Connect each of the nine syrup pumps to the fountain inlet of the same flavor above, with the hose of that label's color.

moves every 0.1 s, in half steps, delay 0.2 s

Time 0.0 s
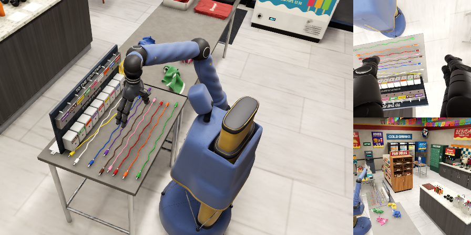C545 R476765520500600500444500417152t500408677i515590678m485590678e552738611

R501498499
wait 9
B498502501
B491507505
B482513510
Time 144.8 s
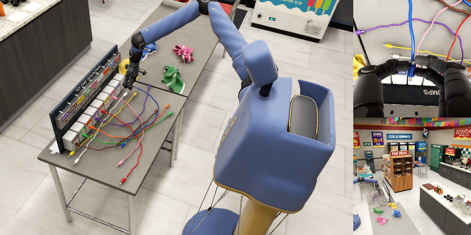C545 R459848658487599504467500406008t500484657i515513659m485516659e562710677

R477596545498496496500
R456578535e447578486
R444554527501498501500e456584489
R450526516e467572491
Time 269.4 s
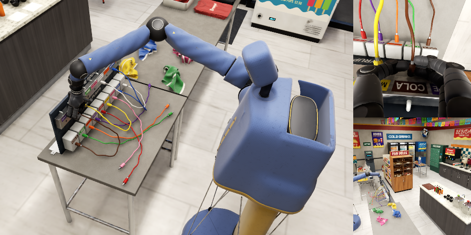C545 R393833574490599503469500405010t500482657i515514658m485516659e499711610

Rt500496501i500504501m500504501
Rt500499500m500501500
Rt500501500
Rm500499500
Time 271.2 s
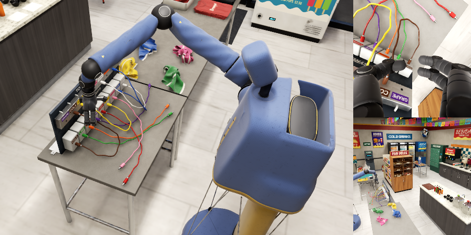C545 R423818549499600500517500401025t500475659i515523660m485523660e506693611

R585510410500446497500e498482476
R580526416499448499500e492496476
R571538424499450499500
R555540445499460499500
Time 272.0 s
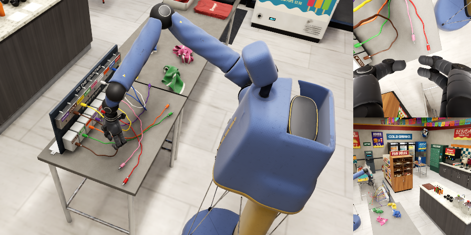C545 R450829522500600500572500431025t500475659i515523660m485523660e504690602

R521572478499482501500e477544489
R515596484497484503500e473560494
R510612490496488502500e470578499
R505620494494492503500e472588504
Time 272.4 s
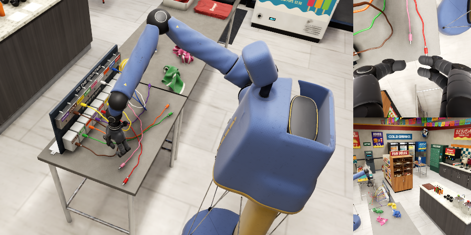C545 R453844519499600499579500439025t500475659i515523660m485523660e499699600

R503618500495494506500e476590508
R506602511496496504500e485578516
R512580522496498504500e495560526
R518550542497498503500
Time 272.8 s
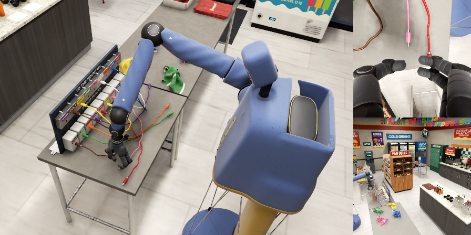C545 R454869519498600496583500444025t500475659i515523660m485523660e494716600

R524522556
R523506555
R520500543e520516555
R511498521e512518536
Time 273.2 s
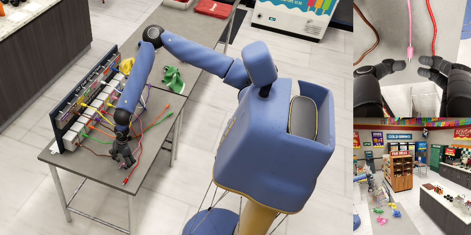C545 R458877530496600494583500444025t500475659i515523660m485523660e497721610

R503498506500500500500
hold
hold
hold
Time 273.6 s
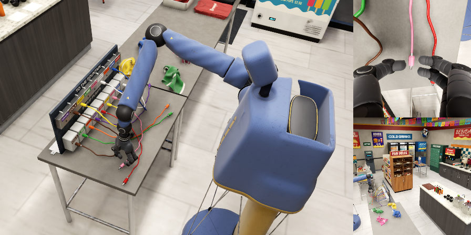C545 R459877533496600494583500444025t500475659i515523660m485523660e499722615

hold
hold
R500498500
hold
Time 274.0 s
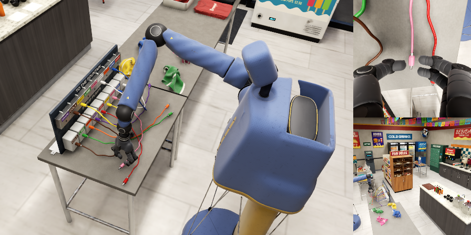C545 R459877533496600494583500444025t500475659i515523660m485523660e499722615

hold
hold
R500518497
R498536496
R500544497e495554506
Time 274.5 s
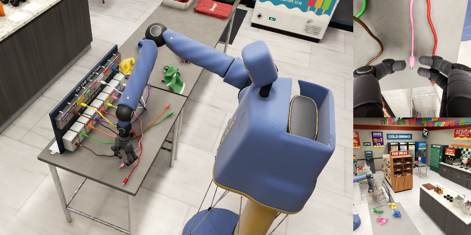C545 R459877533496600494583500444025t500475659i515523660m485523660e499724615

R500540497e501566520
R501534499e500554514
R501520499e499530504
R504508496501498501500
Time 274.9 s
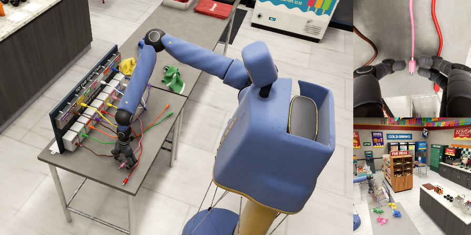C545 R459887533497600494583499444025t500475659i515523660m485523660e498735616

hold
Ri500501501
hold
Rt500504500i500497501m500496500
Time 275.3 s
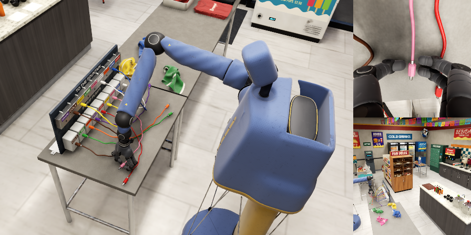C545 R459889533496600495584500445025t500475659i515521659m485523660e497736616

Rt500505500i500496501m500495500
R500500497t500505500m500495500
Rt500504500i500496501m500495500
Rt500503500i500496501m500495500
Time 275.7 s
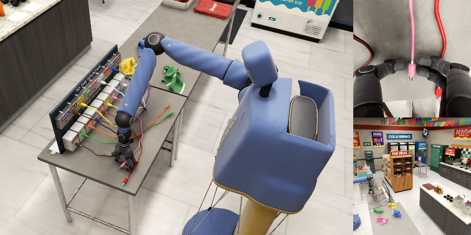C545 R459889533496600495583500445016t500480659i515518659m485519660e497736616

Rt500498500i500496501m500500499
Ri500496501m500501500
Rt500504498i500498499m500495498
Rt500515492i500492496m500487494
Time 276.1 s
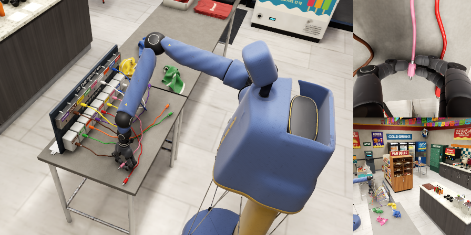C545 R459889533496600495583500445014t500479659i515514659m485518660e497736616

Rt500523486i500486492m500481490
Rt500524484i500482490m500479488
Rt500523485
hold
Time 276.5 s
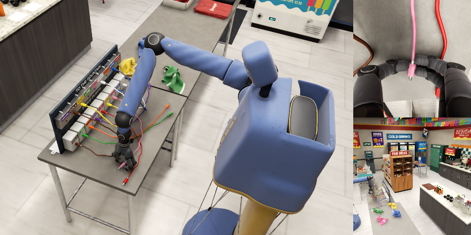C545 R459889533496600495583500445009t500484657i515513658m485516659e497736616

hold
R501478490m500478488
R502456480
R507442463506500497500
R517442450508500494500
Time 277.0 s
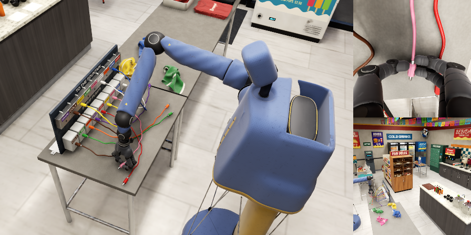C545 R459885531496600494584500445008t500484657i515513659m485516660e498733616

R540446452508502494500e486462457
R568456471507502496500e497468480
R586454505503510497500e515468519
R596450535501518499500
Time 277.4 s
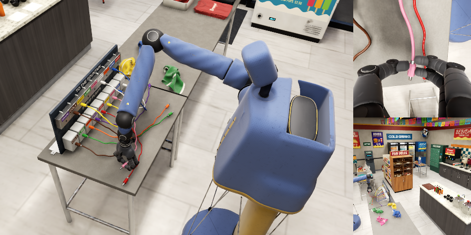C545 R467874523499600500583501444008t500484657i515513659m485516660e495725608

R589444560500528500500
R580444570499534499500
R572440579500536497500e564464593
R563440582500538497500e572454593
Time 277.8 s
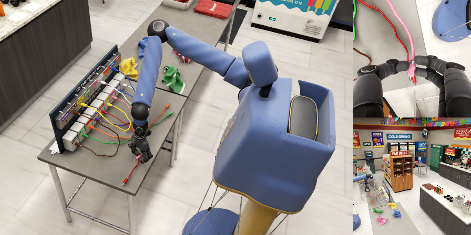C545 R486862535499600500571501430008t500484657i515513659m485516660e504717624

R552436588500540497500
R538432594501542499500
R515428594501542499500e593456588
R494428594501540499500e593456577
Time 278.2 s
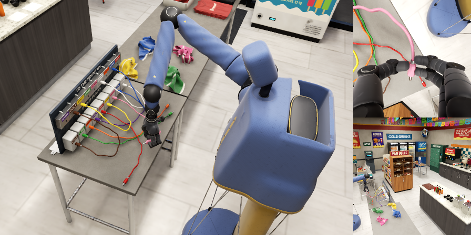C545 R497849554499600500548500412008t500484657i515513659m485516660e521708644

R473428593501538499500e587464565
R454432586501536499500e574470550
R439434580501534499500e556472534
R427438574501530499500e540478521
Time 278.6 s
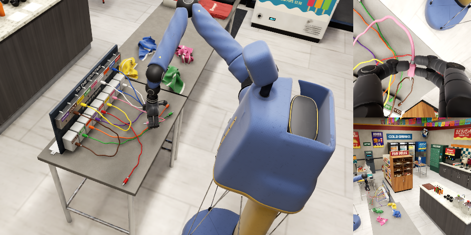C545 R492834574499600499522500402008t500484657i515513659m485516660e540699658

R420444570501526501500e526484511
R416454572501526501500e516490507
R413462572503526503500e504496501
R409472571502526504500e494502497
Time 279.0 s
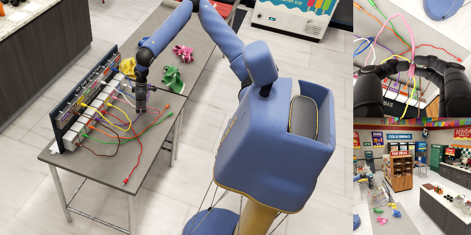C545 R475823590500600499500499400008t500484657i515513659m485516660e546695661

R407484569503524506500e486510495
R406494568503522508500e480514492
R404504566503522508500e473520488
R404514564503520508500e464528485
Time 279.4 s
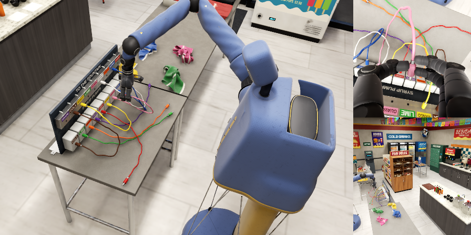C545 R454819606497600500482499402008t500484657i515513659m485516660e544696660

R403530557504516507500e453540480
R405542548504510507500e445542473
R416550536e444544469
R429548526e448544470
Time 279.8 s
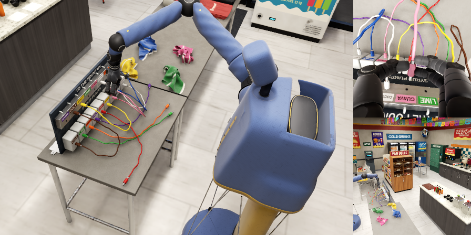C545 R433825619493600502471500404008t500484657i515513659m485516660e535702655

R447532516e458536474
R462514511e470524480
R482502505e483516489
Re493510496
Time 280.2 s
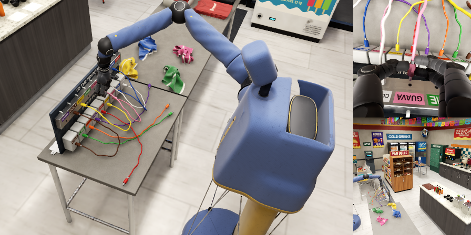C545 R420833624493600502470500405008t500484657i515513659m485516660e526708649

hold
hold
hold
hold
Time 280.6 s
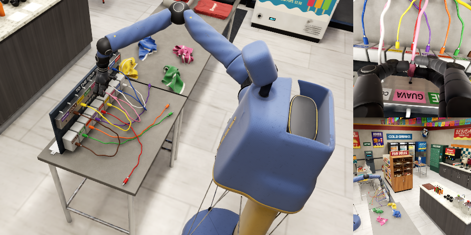C545 R419833624492600503470500404008t500484657i515513659m485516660e526708649

R501498496
R501496493
hold
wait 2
R497496500499500499500
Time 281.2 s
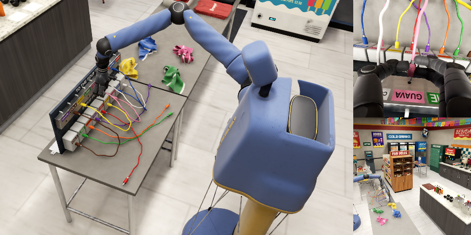C545 R419833624492600503471500404008t500484657i515513659m485516660e526708649

R492494503498500496500
R492494503498500496500
R493496499
R494498500
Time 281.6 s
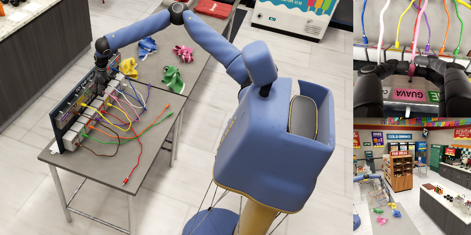C545 R418833625494600502471500404008t500484657i515513659m485516660e524708647

R494496500
hold
hold
hold
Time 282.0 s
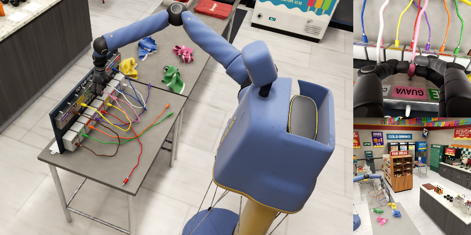C545 R416833625494600502471500404008t500484657i515513659m485516660e523709646

R497496500
R493496502501500501500
R490498502
R487496502
R486496503500500503500
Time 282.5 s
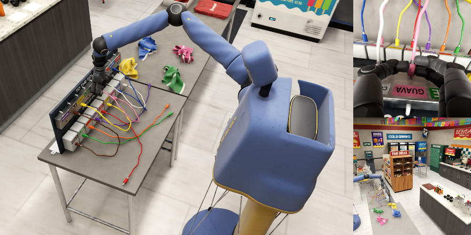C545 R415833626493600502471500404008t500484657i515513659m485516660e523709646

R487496502
R487496505
R485496505501500501500
R479496505
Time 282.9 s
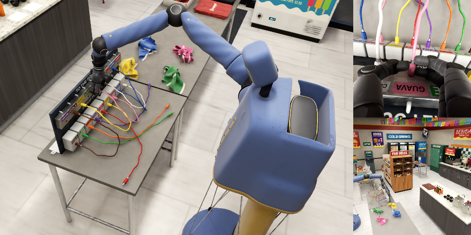C545 R414833626492600502471500404008t500484657i515513659m485516660e522710645

R482498505501500501500t500523484i500481489
R482496505
hold
hold
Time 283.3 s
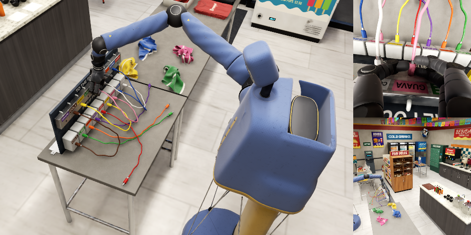C545 R413833627491600503471500404008t500484657i515513659m485516660e522710645

R494498500t500523485
R504498496t500518488i500485492m500483490
R506498497500500500500t500506496i500497498m500494496
Rt500495500i500507501m500505499
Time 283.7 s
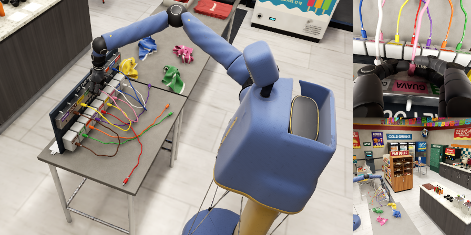C545 R413833627491600503471500404008t500484657i515513658m485516660e522710646

Rt500493501i500509501m500507500
Rt500492502i500510502m500507501
Rt500495502i500505501m500504501
Rt500499501
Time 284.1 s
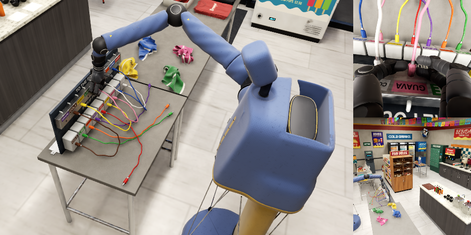C545 R413833627491600503471500404022t500477658i515521660m485522660e523710646

Ri500499500m500499500
hold
hold
R501494499
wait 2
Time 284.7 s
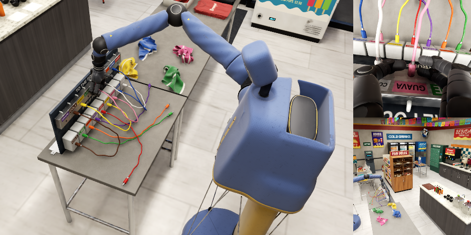C545 R413833627491600503471500404024t500476659i515522660m485522660e523710646

hold
R511476494498500496500i500501500m500501500e495488490
R521456487497500492500
R530440476497498489500
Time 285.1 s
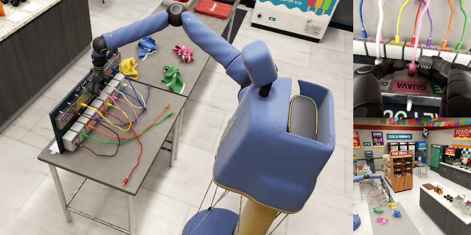C545 R414832627491600503471500404024t500476659i515522660m485522660e523708646

R536442462498492487500
R538462437498484490500
R541488410500476494500
R544504393500470497500e492486485
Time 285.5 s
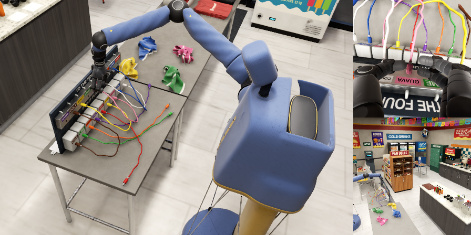C545 R420821621498600500475500403025t500476659i515523660m485523660e525701644

R545508386500466497500e489484479
R546510384499466499500e487492479
R546510384499466499500
R546512384500466500500
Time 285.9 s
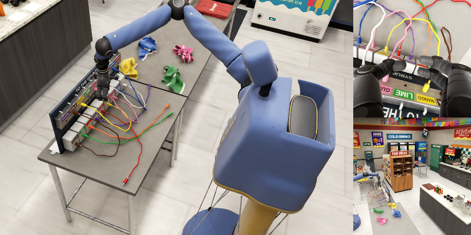C545 R429822598500600501497501400025t500476659i515523660m485523660e523697640

R546516384500464500500
R546524387497464500500e474504470
R545530388497464500500
R544536390499462501500
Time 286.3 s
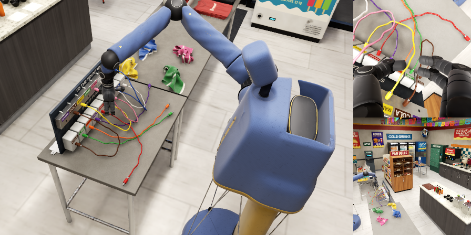C545 R439826574499600501523501403025t500476659i515523660m485523660e519696634

R542544391497462503500
R541552396496462504500e465526464
R541556401496462504500e463528460
R540560403496460504500e462536459
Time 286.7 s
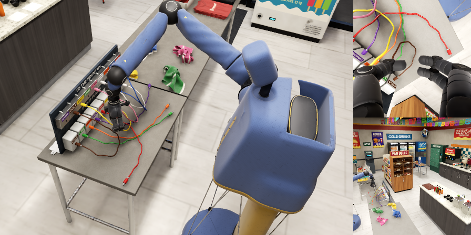C545 R449835551498600499549501413025t500476659i515523660m485523660e511699625

R541564401496460504500e461544460
R540564403494462503500e460546454
R540564405494462503500e462550456
R536562410493464504500e466548457
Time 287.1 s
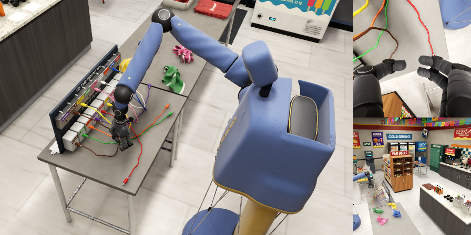C545 R457848530495600496573501431025t500476659i515523660m485523660e503706614

R534556417494466503500
R526540437496474502500
R517526456496482502500
R509510479
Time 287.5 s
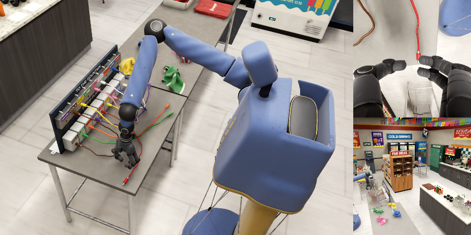C545 R465862511495599491588500452025t500476659i515523660m485523660e496715604

hold
hold
hold
hold
